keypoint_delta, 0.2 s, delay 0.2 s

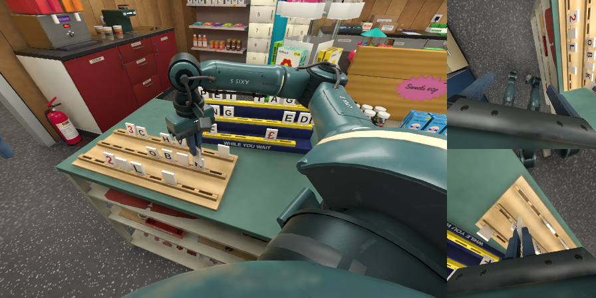R -78 326 367, 0 100 1, -74 0 -67, 6. L -363 167 149, 0 100 0, 73 0 68, 110. Base. Head -43 41. Camera 475, 0 66 75, 100 0 0

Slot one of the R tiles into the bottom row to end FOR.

R545500560502501483501501519 L500501500 B500500500
